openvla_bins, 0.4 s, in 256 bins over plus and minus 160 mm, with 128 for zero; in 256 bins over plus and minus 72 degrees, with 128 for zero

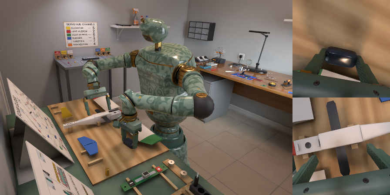R -256 71 1082, 20 98 8, -81 21 -55, 110. L -77 203 905, -3 92 39, -71 -30 64, 65. Base. Camera 569, 4 -92 -39

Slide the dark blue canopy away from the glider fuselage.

136 107 145 126 128 127 255 145 128 109 128 128 128 128 128 128 128
